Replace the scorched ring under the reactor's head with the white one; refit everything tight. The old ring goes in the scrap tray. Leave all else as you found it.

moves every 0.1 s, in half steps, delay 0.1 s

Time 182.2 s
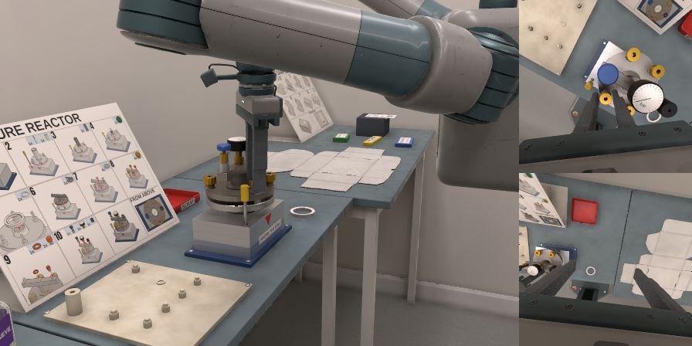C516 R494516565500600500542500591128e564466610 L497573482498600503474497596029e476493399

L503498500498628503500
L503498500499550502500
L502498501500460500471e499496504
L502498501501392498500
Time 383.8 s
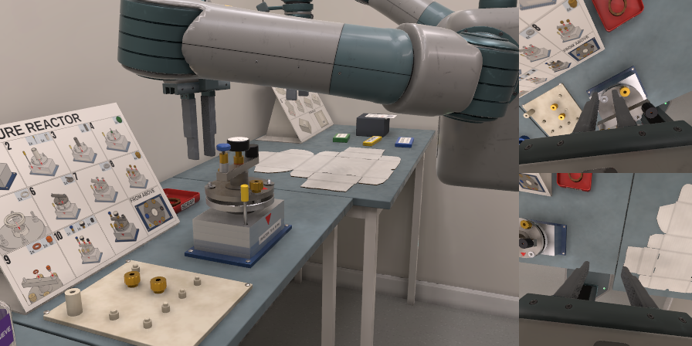C516 R523541558500600500542500591070e578471623 L469561496502600498563501578029e470502416

L459506345499352504500
L463522348498352503500e546516363
L470546356499350502509e552526370
L476568365499350502500e555534379
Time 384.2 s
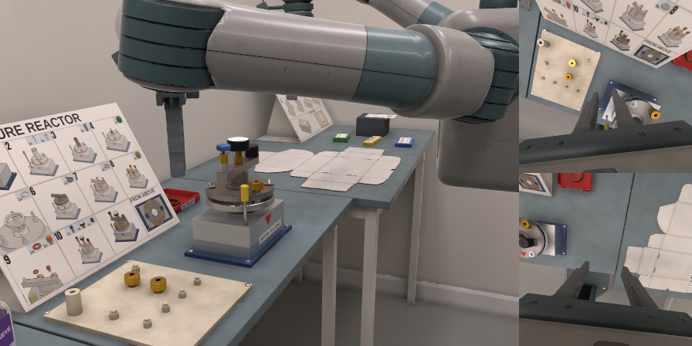C516 R523541558500600500542500591070e578471623 L462563470501600499480501598034e477503391

L480586370499350502500e555542392
L482594374499352502500
L486598389500352503500
L491602420500352503500
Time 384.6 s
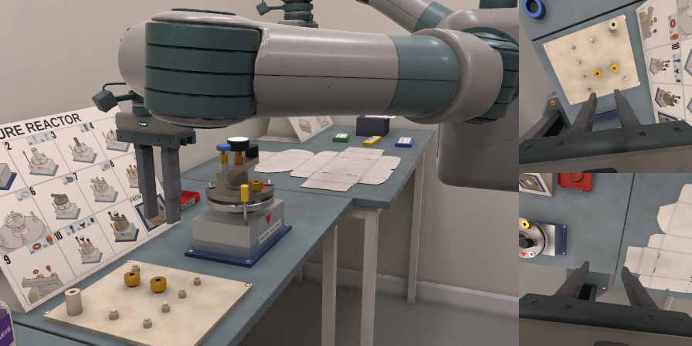C516 R523541558500600500542500591070e578471623 L458578448501600500411501546038e487509371

L497594453499366502500
L500574480499400502500
L501550496499436502500e499512502
hold
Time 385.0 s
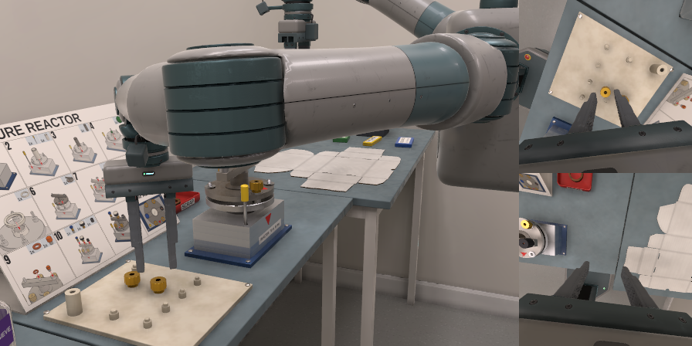C516 R523541558500600500542500591070e578471623 L457594439501600500403501475038e492516363

L503508500
hold
hold
hold
